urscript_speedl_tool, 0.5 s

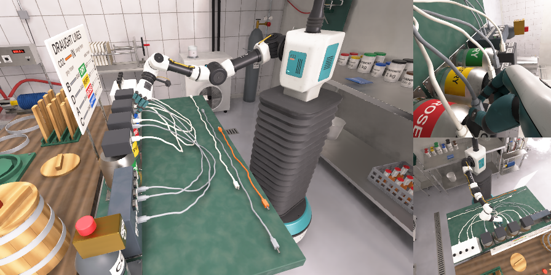R -325 433 875, -59 77 -24, 37 0 -93, 4, tips 21 33 124, 17 58 125, 6 45 62, -10 43 56, -22 41 51. Base. Camera 1444, 0 56 83, 100 1 0

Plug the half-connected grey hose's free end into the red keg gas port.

speedl(in_tool([0.011, 0.003, -0.003, 0.09, 0.00, 0.11]), a=5)
rq_move(230)
set_thumb([0.004, -0.075, 0.031])
set_index([-0.012, 0.073, 0.036])
set_middle([0.000, 0.000, 0.000])
set_ring([0.000, 0.000, 0.000])
set_little([0.000, 0.000, 0.000])
set_base([0.001, 0.000, 0.001])
